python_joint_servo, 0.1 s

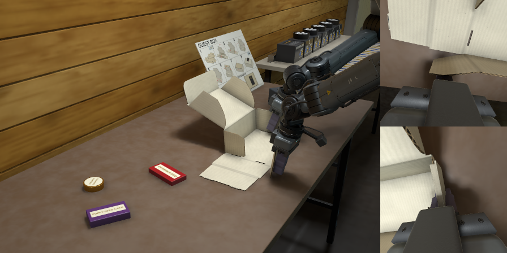R joints -9 15 -55 87 26 -56 34, 277 -69 30, 31 -1 -95, -2 -100 0, 13. L joints -41 19 -21 102 6 -49 21, 142 219 27, 17 -1 -99, -3 -100 0, 0. Torso joints 652. Base. Camera -185 1243 611, 49 -78 -39, -85 -53 1
right.servo_j([-0.164, 0.264, -0.953, 1.515, 0.460, -0.985, 0.586])
right.gripper.move(0.013)
left.servo_j([-0.719, 0.337, -0.358, 1.788, 0.109, -0.853, 0.373])
left.gripper.move(0.000)
torso.move(0.652)
base.move(0.000, 0.000, 0.000)

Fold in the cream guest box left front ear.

right.servo_j([-0.165, 0.266, -0.951, 1.518, 0.457, -0.983, 0.587])
right.gripper.move(0.008)
left.servo_j([-0.638, 0.309, -0.269, 1.761, -0.051, -0.920, 0.423])
